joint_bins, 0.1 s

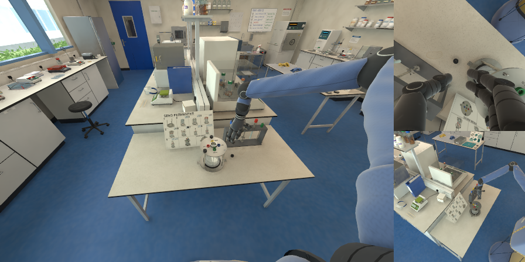R joints 109 45 -126 100 -65 9 20, 775 -358 1006, 0 0 -100, -54 84 1, 30, tips 0 -27 177, 15 26 178, -15 26 178. Torso joints 821. Base. Camera 141 -17 1646, 76 -9 -65, -12 -99 0

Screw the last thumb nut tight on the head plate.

119 129 131 124 130 123 115 51 128 128 128 128 128 128 128 128 128 128 128 128 128
